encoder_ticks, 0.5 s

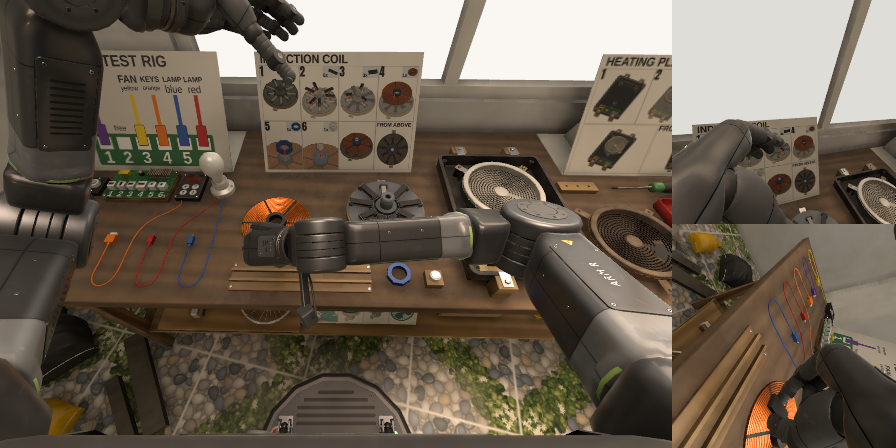R joints 65 14 -89 112 30 -61 5, 378 126 80, 51 -1 -86, 1 100 0, 2, tips 15 34 124, 16 59 125, 7 44 66, -10 40 58, -21 40 52. L joints 68 29 -26 113 61 -86 71, 491 61 422, 9 -73 -68, -99 1 -14, 96, tips 15 12 123, 21 -106 124, 4 -106 125, -13 -107 122, -28 -104 102. Torso joints 304. Base. Head 0 52. Camera 83 2 586, 59 0 -81, 0 -100 0
2792,2203,1034,3326,2390,1352,2106,2,15,34,124,16,59,125,7,44,66,-10,40,58,-21,40,52,2823,2372,1751,3339,2737,1073,2853,96,15,12,123,21,-106,124,4,-106,125,-13,-107,122,-28,-104,102,304,0,0,2048,2048,2639

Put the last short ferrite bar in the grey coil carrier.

2866,2373,1043,3296,2562,1504,1952,0,17,45,120,18,48,122,7,45,62,-11,42,56,-21,41,51,2824,2372,1751,3339,2738,1072,2854,96,15,12,123,21,-106,124,4,-106,125,-13,-107,122,-28,-104,102,303,0,0,2048,2047,2639
